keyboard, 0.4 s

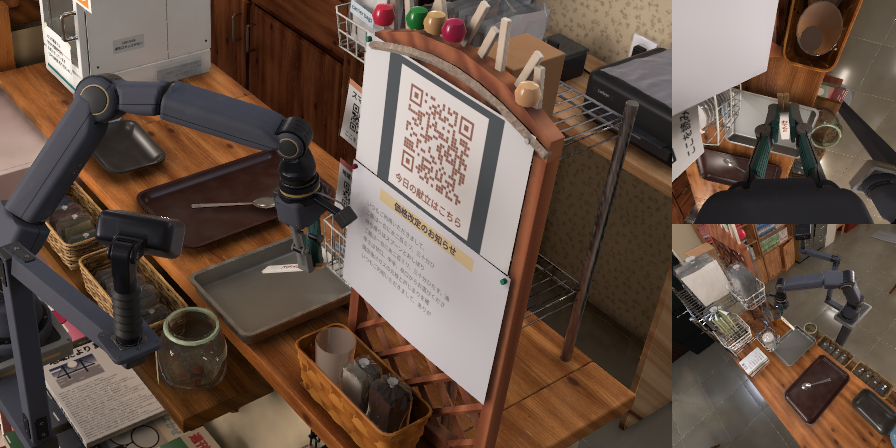R 24 1027 1326, 16 99 0, -62 10 -77, 12. Camera 1224, 4 58 81, 100 -6 0

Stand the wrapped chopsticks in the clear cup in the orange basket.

> d33 r45 s51 k9 q6 l11 x12
